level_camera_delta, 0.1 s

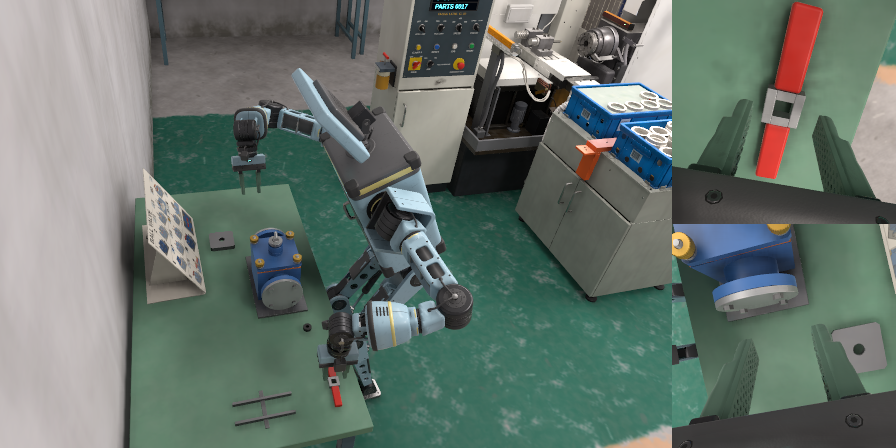R -215 1085 1497, 11 91 -39, -96 0 -27, 43. L 97 1315 917, -1 100 1, 98 1 18, 48. Base. Camera 1357, 5 63 78, 100 -8 0

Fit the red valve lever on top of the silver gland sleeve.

R500500500 L499521499500500500500 B500500500
